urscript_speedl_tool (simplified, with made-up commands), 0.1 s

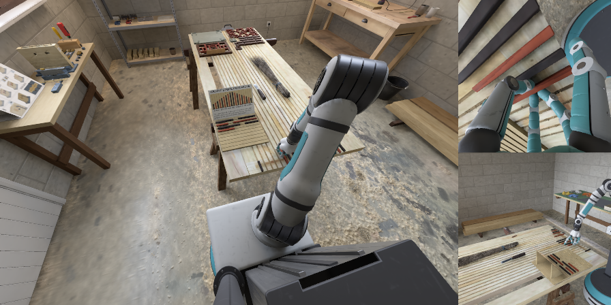R 329 774 507, 1 100 9, -97 3 -25, 11, tips 0 -14 146, 89 -29 145, 9 10 145, -9 10 145, -89 -29 145. Base. Head -15 56. Camera 1538, 0 83 56, 100 0 0

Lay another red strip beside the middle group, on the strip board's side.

speedl(in_tool([0.002, 0.005, 0.003, 0.00, 0.00, 0.00]), a=5)
rq_move(255)
set_thumb([0.000, -0.026, 0.021])
set_index([0.000, 0.000, 0.000])
set_middle([0.003, 0.032, 0.014])
set_ring([-0.008, 0.022, 0.014])
set_little([0.000, 0.000, 0.000])
set_base([0.000, 0.000, 0.00])
set_head([0.00, 0.00])
